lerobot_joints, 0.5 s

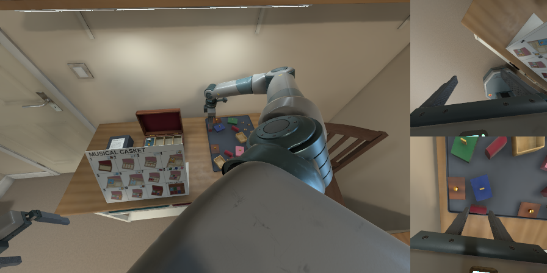R joints 51 73 -77 87 -100 65 -28, 501 -589 61, 0 1 -100, -68 73 1, 58. L joints 114 -23 147 115 85 40 102, 530 288 190, 0 0 -100, 0 -100 0, 128. Torso joints 852. Base. Head -50 52. Camera 104 -61 769, 39 -47 -79, -77 -64 0
{"right_j1.pos": 50.6, "right_j2.pos": 72.6, "right_j3.pos": -77.0, "right_j4.pos": 87.1, "right_j5.pos": -100.5, "right_j6.pos": 64.5, "right_j7.pos": -27.7, "right_grip.pos": 46, "left_j1.pos": 114.3, "left_j2.pos": -23.3, "left_j3.pos": 146.8, "left_j4.pos": 114.9, "left_j5.pos": 84.8, "left_j6.pos": 39.8, "left_j7.pos": 102.5, "left_grip.pos": 100, "t1.pos": 851.6, "forward.pos": 0.0, "left.pos": 0.0, "turn_left.pos": 0.0, "pan.pos": -49.9, "tilt.pos": 52.0}

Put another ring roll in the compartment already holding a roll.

{"right_j1.pos": 50.0, "right_j2.pos": 71.7, "right_j3.pos": -77.4, "right_j4.pos": 86.2, "right_j5.pos": -101.7, "right_j6.pos": 63.8, "right_j7.pos": -27.0, "right_grip.pos": 46, "left_j1.pos": 114.3, "left_j2.pos": -23.3, "left_j3.pos": 146.8, "left_j4.pos": 114.9, "left_j5.pos": 84.8, "left_j6.pos": 39.8, "left_j7.pos": 102.5, "left_grip.pos": 100, "t1.pos": 851.6, "forward.pos": 0.0, "left.pos": -0.3, "turn_left.pos": 0.0, "pan.pos": -49.9, "tilt.pos": 52.0}
